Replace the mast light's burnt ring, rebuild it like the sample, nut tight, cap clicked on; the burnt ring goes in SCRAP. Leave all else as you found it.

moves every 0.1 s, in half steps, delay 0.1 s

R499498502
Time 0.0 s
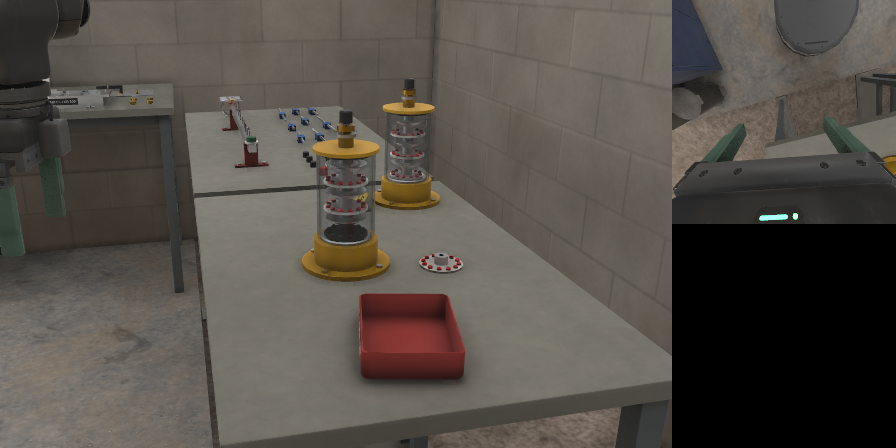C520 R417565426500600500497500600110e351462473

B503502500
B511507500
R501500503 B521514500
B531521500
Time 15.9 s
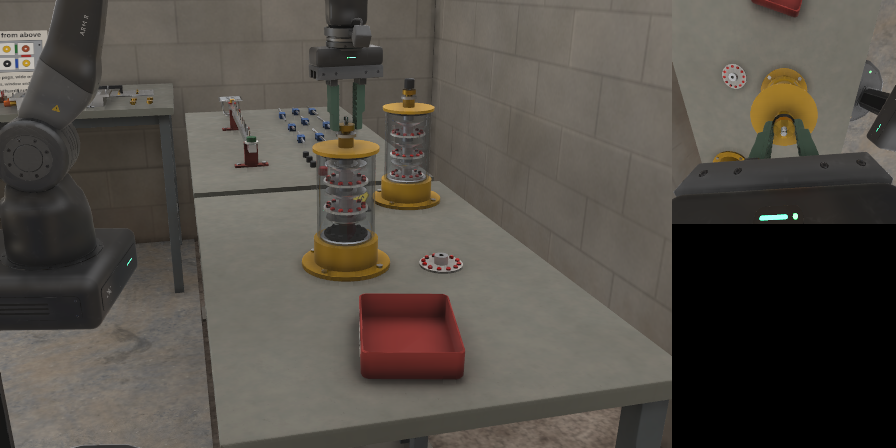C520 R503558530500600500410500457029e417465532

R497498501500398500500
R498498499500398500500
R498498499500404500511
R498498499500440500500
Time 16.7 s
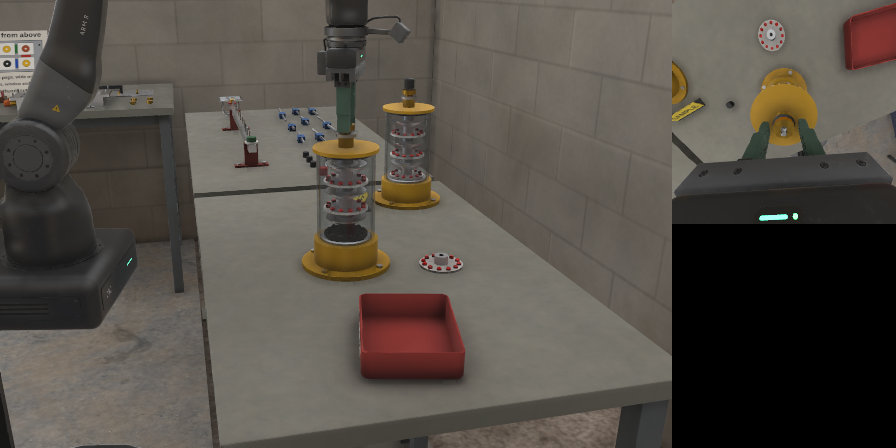C520 R503558530500600500482500402040e417465532

R497498501500584500500
R498498499500602500500
R498500499500604500500
R497500501500604500500
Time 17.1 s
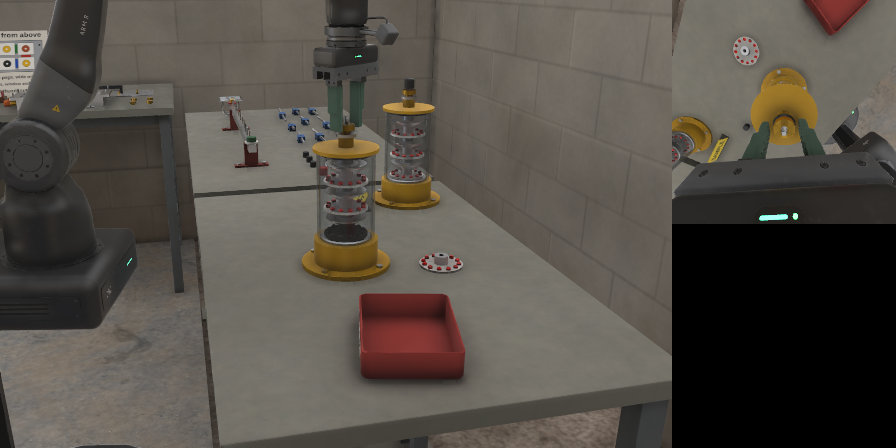C520 R503558530500600500428500431040e417465532

R497498501500606500500
R498498499500606500500
R498498499500604500500
R497498501500604500500
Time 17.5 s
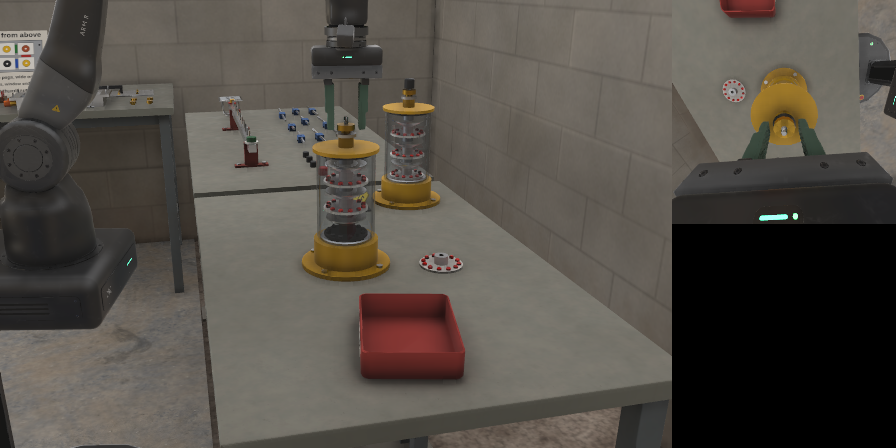C520 R503558530500600500400500504040e417465532

R497498501500604500500
R498500499500604500500
R498500499500606500500
R497498501500606500500
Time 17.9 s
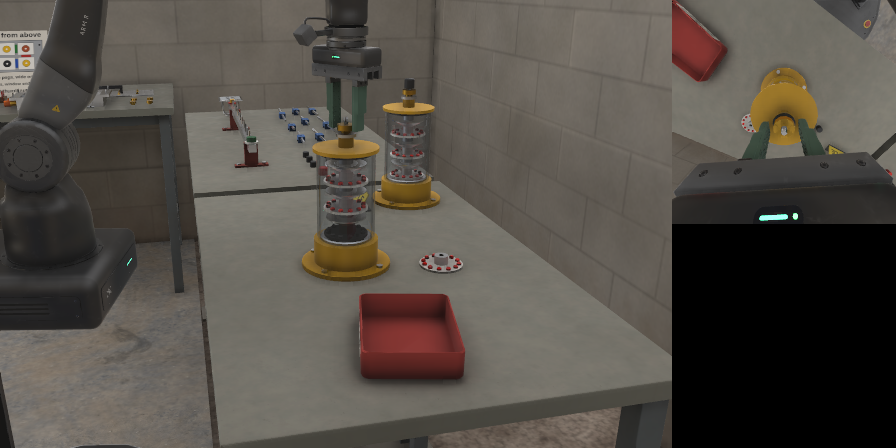C520 R503558530500600500433500574040e417465532

R497498501500604500500
R498498499500604500500
R498498499500604500500
R497498501500604500500
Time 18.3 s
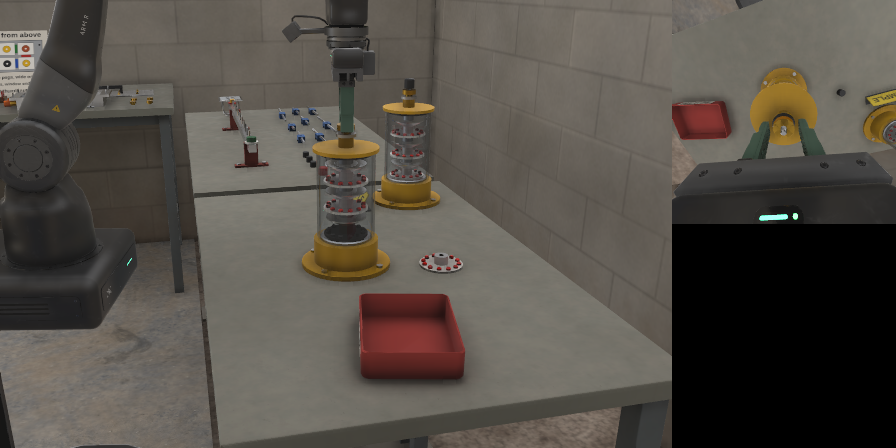C520 R503558530500600500507500600040e417465532

R497498501500604500500
R497500498500606500500
R498500499500606500500
R497498501500604500500
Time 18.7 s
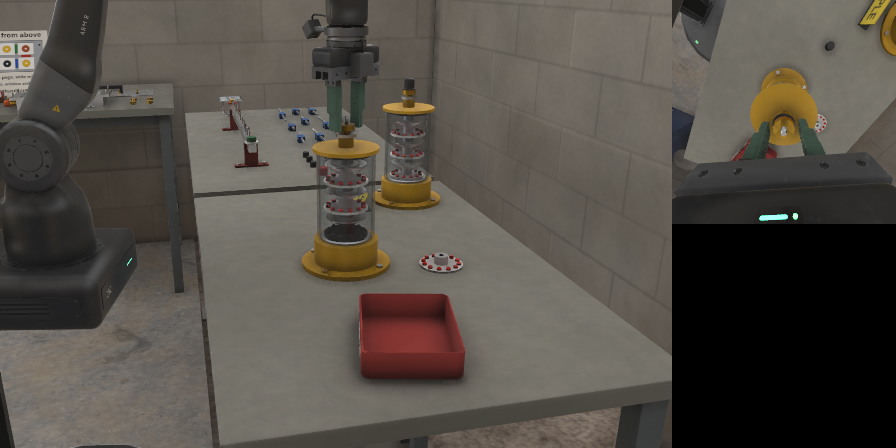C520 R503558530500600500576500564040e417465532

R497498501500604500500
R498498499501604498500
R498498499499604497500
R497498498500604500500
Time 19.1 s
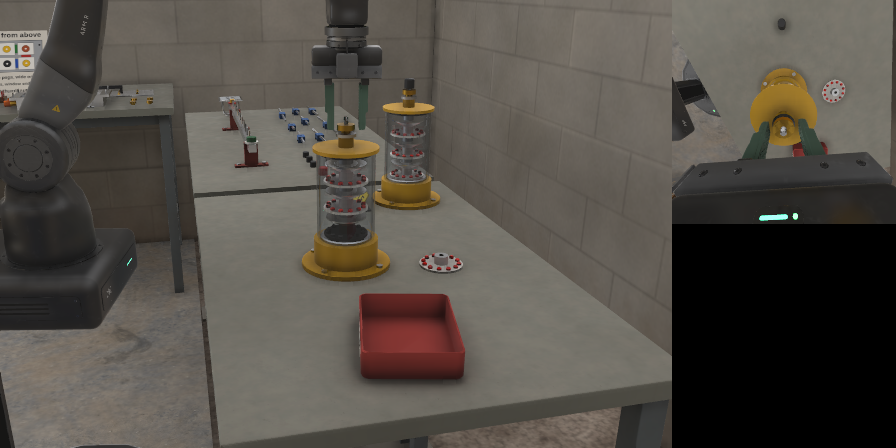C520 R503558530500600500600500501040e417465532

R497498501500606500500
R498500499500606500500
R497500501500596500500
R497498501500560500500
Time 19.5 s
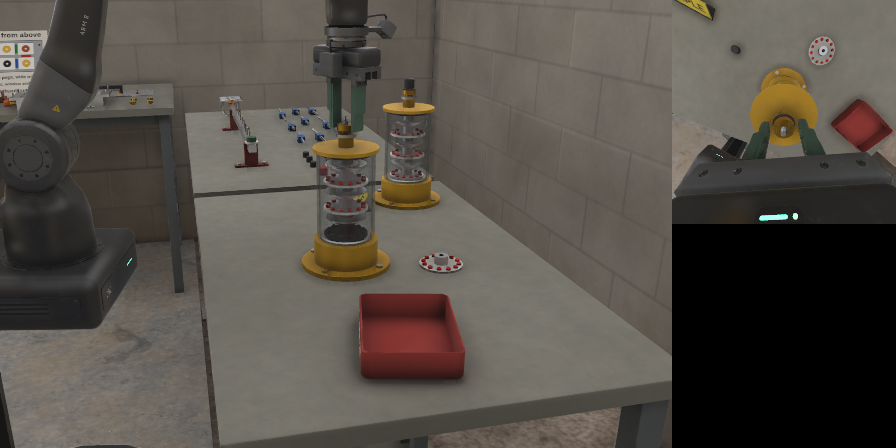C520 R503558530500600500563500422040e417465532

hold
R498498499
R498498499500500500478
hold
hold
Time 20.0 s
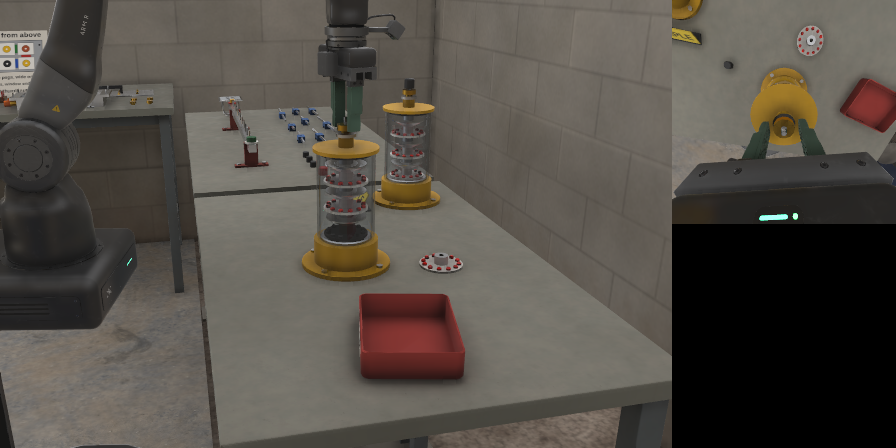C520 R503558530500600500548500412040e417465532

hold
hold
hold
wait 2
R498500499500456500500
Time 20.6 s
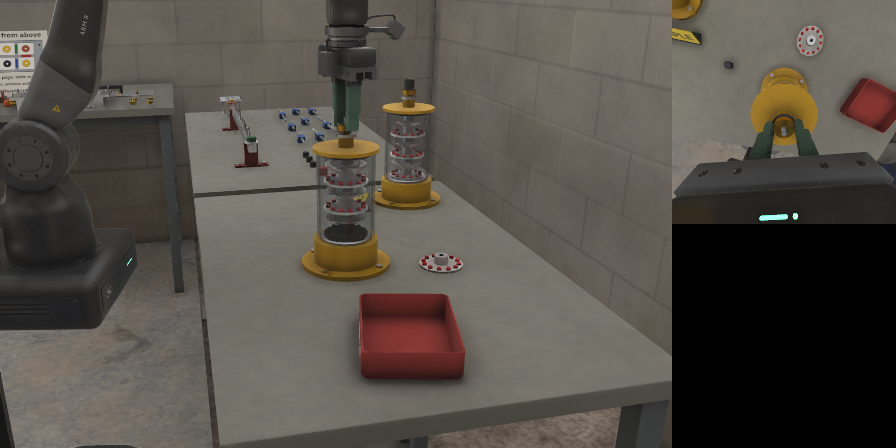C520 R503558530500600500548500412029e417465532

R498500499500410500500
R498500499500396500500
R498500499500396500500
R498500499500396500500
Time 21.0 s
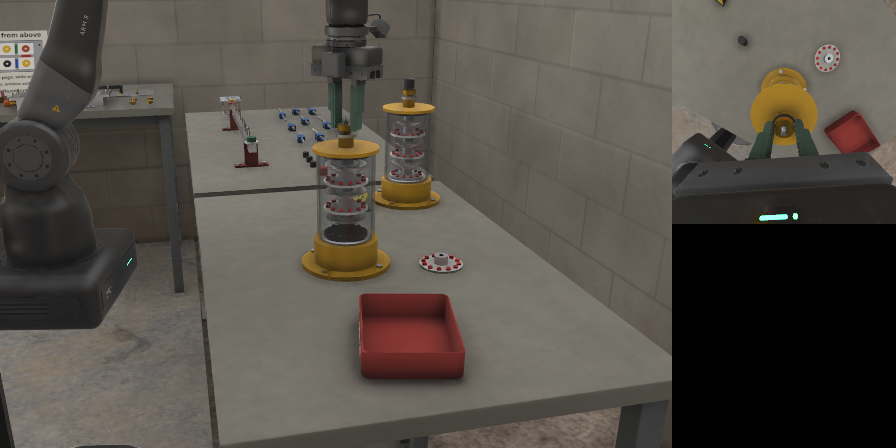C520 R503558530500600500586500449029e417465532

R498500499500396500500
R498500499500394500500
R498500499500394500500
R498500499500396500500
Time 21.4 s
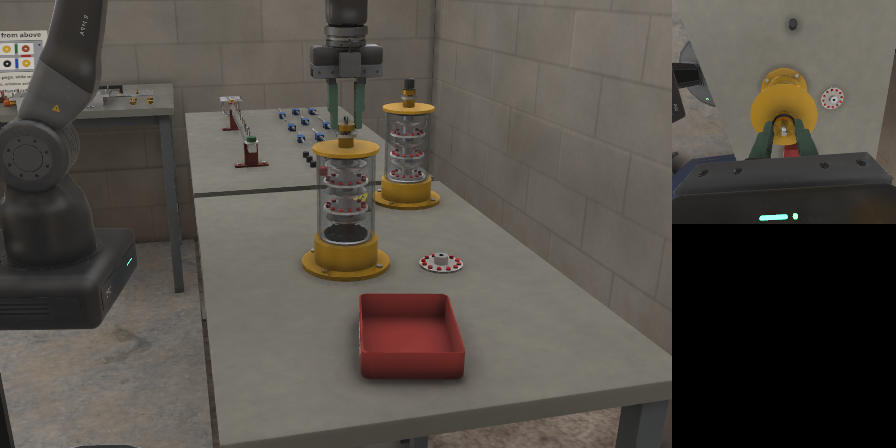C520 R503558530500600500596500526029e417465532

R498500499500396500500
R498500499500394500500
R498500499500394500500
R498500499500396500500
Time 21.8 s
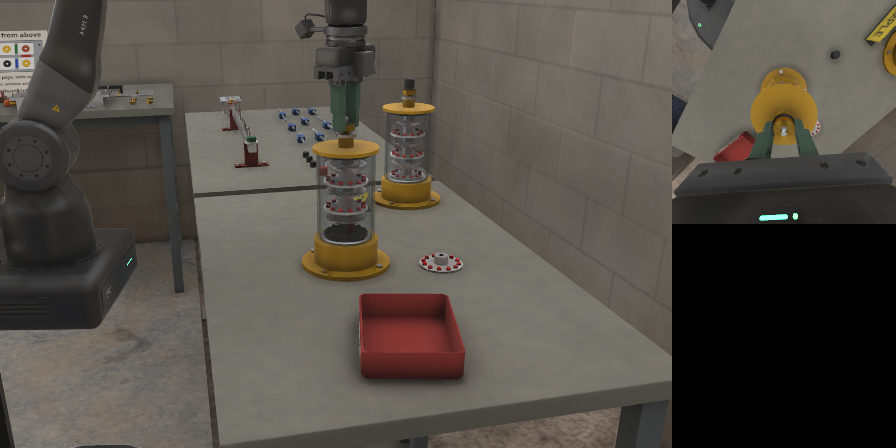C520 R503558530500600500548500588029e417465532

R498500499500396500500
R498500499500394500500
R500500500500394500500
R500500500500396500500
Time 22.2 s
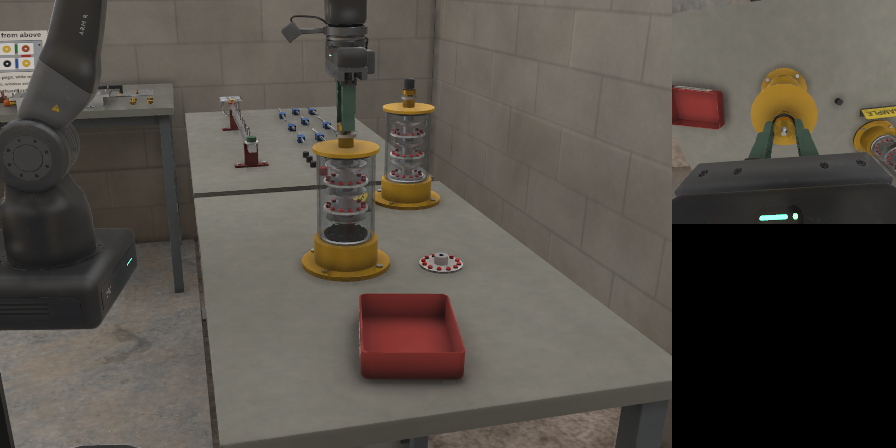C520 R503558530500600500481500598029e417465532

R500500500500396500500
R500500500500396500500
R497500501500394500500
R497500501500394500500
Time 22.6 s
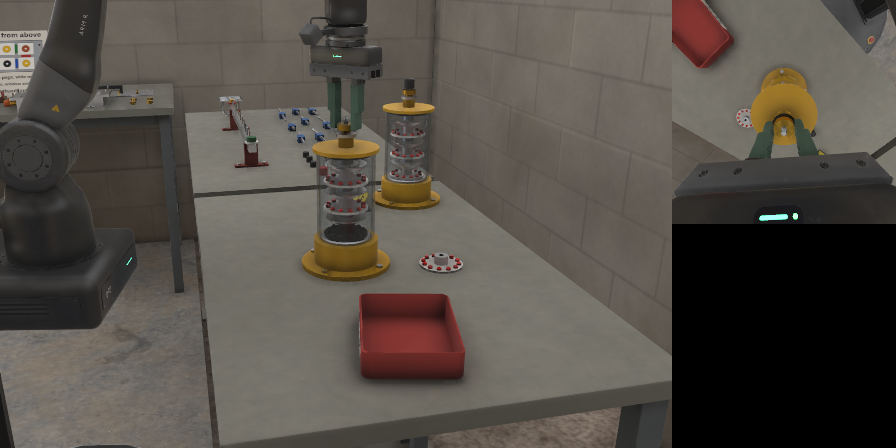C520 R503558530500600500411500546029e417465532

R497500501500396500500
R497500501500396500500
R497500501500394500500
R497500501500394500500
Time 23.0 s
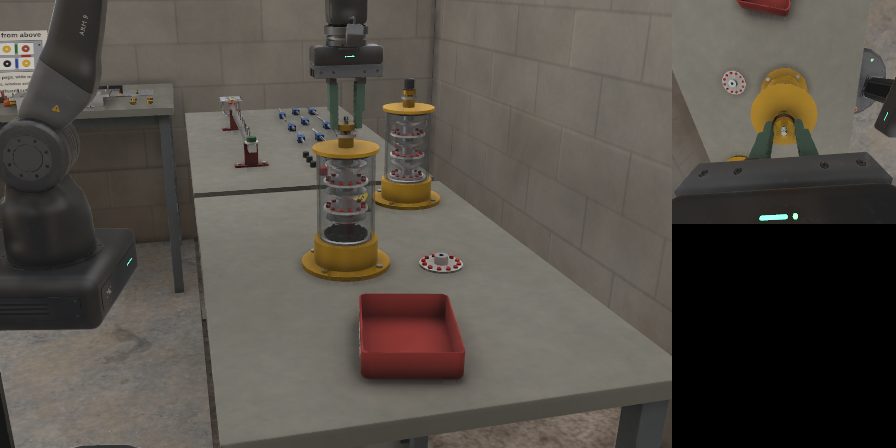C520 R503558530500600500405500468029e417465531

R497500501498396499500
R497500501498396499500
R497500501500402500511
R497500501500440500500
